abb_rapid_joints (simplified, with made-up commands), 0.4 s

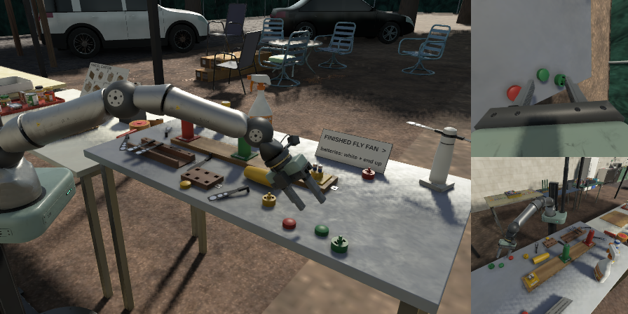R joints -2 64 -23 45 14 34 117, 880 -129 83, 61 -23 -76, 58 -52 62, 60. Torso joints 501. Base. Camera 684 -920 566, 1 91 -41, 100 -1 0
MoveAbsJ [-2.3,64.2,-23.5,44.7,14.3,34.3,117.2], v10, fine, tool0;
g_MoveTo 60.3;
Set_torso [500.7];
Set_base [0.0,0.0,0.0];

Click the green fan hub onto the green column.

MoveAbsJ [-2.7,66.5,-27.6,44.3,18.8,28.5,132.3], v80, fine, tool0;
Set_base [0.1,0.0,0.0];
